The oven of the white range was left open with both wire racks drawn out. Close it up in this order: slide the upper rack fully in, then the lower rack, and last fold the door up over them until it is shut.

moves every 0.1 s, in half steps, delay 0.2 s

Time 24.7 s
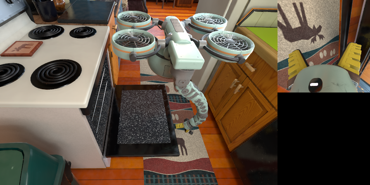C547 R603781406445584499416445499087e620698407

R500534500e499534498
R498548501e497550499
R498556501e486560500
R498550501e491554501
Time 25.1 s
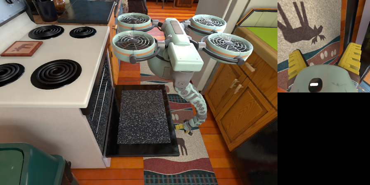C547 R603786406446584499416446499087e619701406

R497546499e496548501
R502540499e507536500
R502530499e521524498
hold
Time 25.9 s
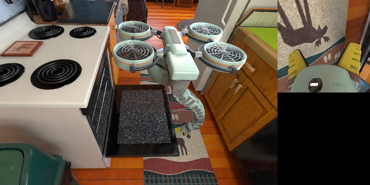C547 R603798406446584499416446499087e620714406

R481518501500500493500
R464536500499500488500
R444540499499500488500
R440534500501500490500
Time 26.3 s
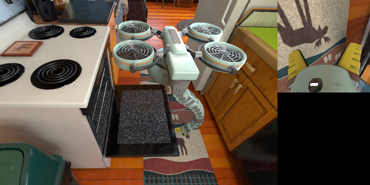C547 R601800406448585499415448499087e619715406

R441526498500500493500
R446520498
R453514498
R463512498
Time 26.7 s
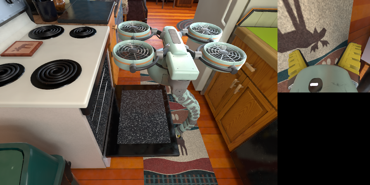C547 R588807406453588499412453499087e612720407

R476506499
R490502499
hold
hold
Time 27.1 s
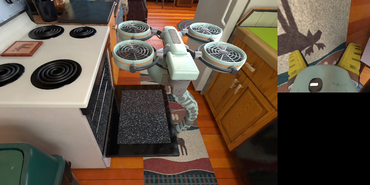C547 R582809406453588499412453499087e609722407

hold
hold
R497500499
hold
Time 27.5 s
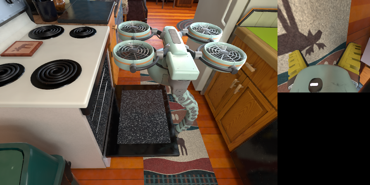C547 R583809406453588499412453499087e609722407

hold
hold
R500498500
R500492500e499492496
R500482500e498480497
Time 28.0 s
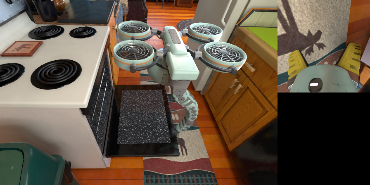C547 R583809406453588499412453499087e609722407

R500470500e497470499
R500460500e500460500
R500450500e504450499
R497438499e513440501
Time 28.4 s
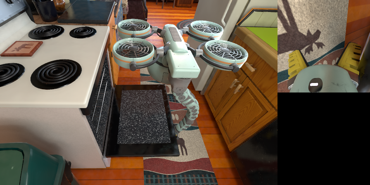C547 R583805406453588499412453499087e609718406

R496440501e511442502
R494448499e506448501
R494452499e503452501
R494452499e503452501
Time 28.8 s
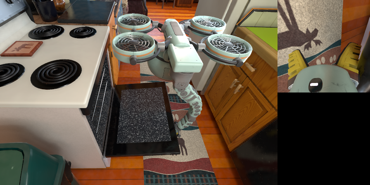C547 R583794406453588499412453499087e610708406

R494452499e501454502
R496452501e501452502
R496450501e503450501
R497452499e503452501
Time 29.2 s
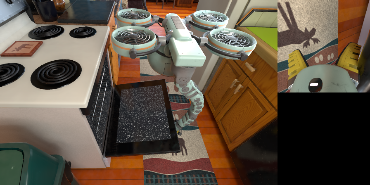C547 R583784406453588499412453499087e610697406

R500452500e504452499
R502454499e503454501
R503452501e504452502
R504454499e501454502
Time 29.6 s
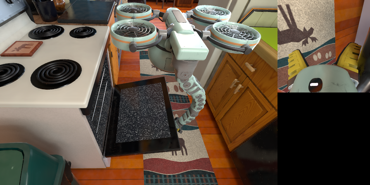C547 R582776406453588499412453499087e610690406

R504450499e504452499
R502450499e503452501
R504450499e506450501
R507452500e506452501
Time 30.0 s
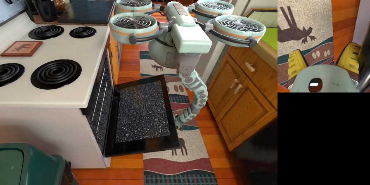C547 R582767406453588499412453499087e610682406

R509454499e504454499
R506452498e503454501
R504454499e500454500
R504458499e497458499
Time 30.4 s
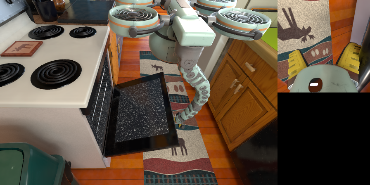C547 R582759406454589499411454499087e610673406

R506468498e493468500
R504478499e496480501
hold
hold
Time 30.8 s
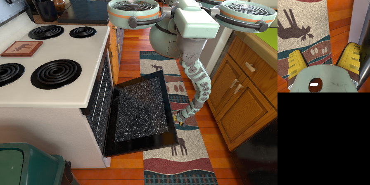C547 R582752406454589499411454499086e609665406

R504496499
hold
hold
R484482498499500510500
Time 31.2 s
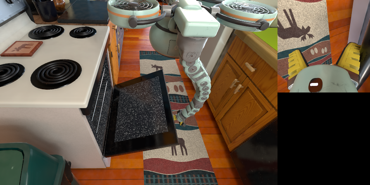C547 R582751406454589499411454499087e608664406

R463466498499500520500
R436444497499500532500
R413432496499500539500
R394424496501500540500
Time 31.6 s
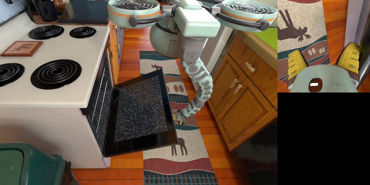C547 R580747406447585499415447499087e610663406

R384424496498498537500
R387422496498500533500
R402422498498500530500
R410420498501500526500
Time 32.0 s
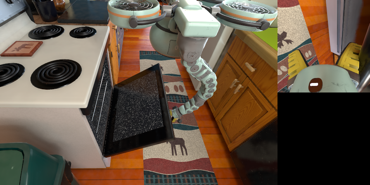C547 R562734405428569498431428499087e612659407

R406422496501500523500
R398420496499500520500
R401422496499500517500
R407424497500500514500
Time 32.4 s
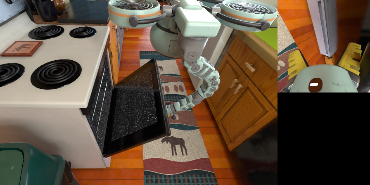C547 R542717405416554499446416499087e611656407

R410426498500500514500
R407428497501500512500
R401430496499500510500
R397436497
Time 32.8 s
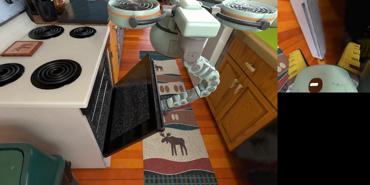C547 R527705405412547498453412499086e606656407

R394444496
R395454498501500502500
R397460497e417524505
R404466497501500497500e415520509
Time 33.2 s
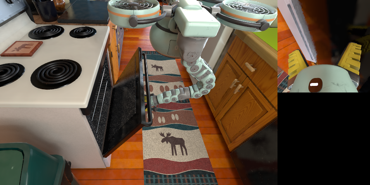C547 R507693404410543499457410500087e595658405

R412468498500500493500e414514505
R420470498499500491500
R425474500501500490500
R432478500501500490500
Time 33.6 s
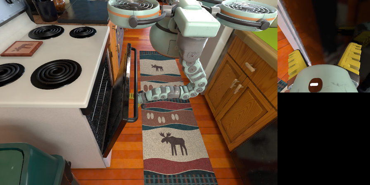C547 R487686404411545498455411499087e574663406

R437482499501500490500
R441482498499500491500
R444484499500500493500
R448484498500500493500
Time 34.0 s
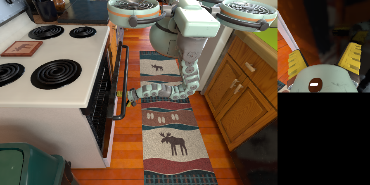C547 R474682404414551499449414499087e559663405

R451488499500500493500
R456490498500500493500
R458492499
R464494500501500494500
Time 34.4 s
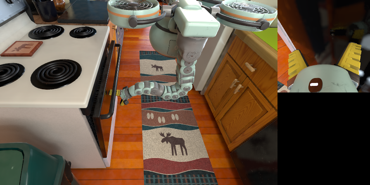C547 R463679403416554499446416499087e547662405

R468494499499500496500
R479494502
R493498500
hold
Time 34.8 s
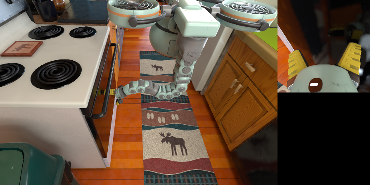C547 R457678403418557498443418499087e540661404

hold
R526508499e526504509
R553514501e554508509
R579522500
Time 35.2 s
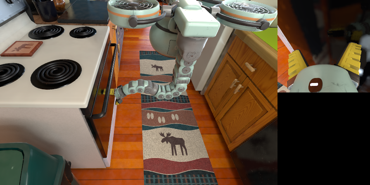C547 R457678403417556498444417499087e539661404

R588524502
R590526502
R586524503502500499500
R574522503
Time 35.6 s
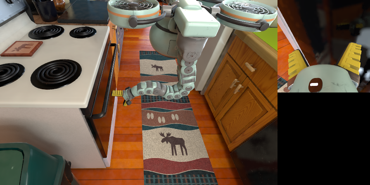C547 R473682403418557498443418499087e553662405

R556516501
R532508501
hold
hold
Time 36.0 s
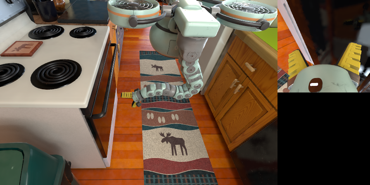C547 R487686404418557499443418499087e569662405

hold
hold
hold
hold
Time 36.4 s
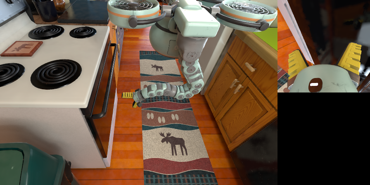C547 R487686404418557499443418499087e570661405

hold
hold
hold
hold
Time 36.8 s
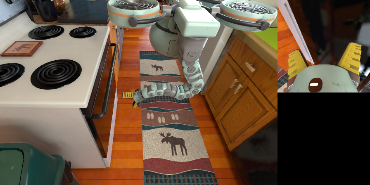C547 R487686404418557499443418499087e570661405

hold
hold
hold
hold
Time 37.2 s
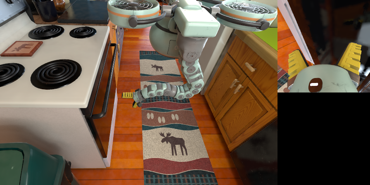C547 R487686404418557499443418499087e570661405

done
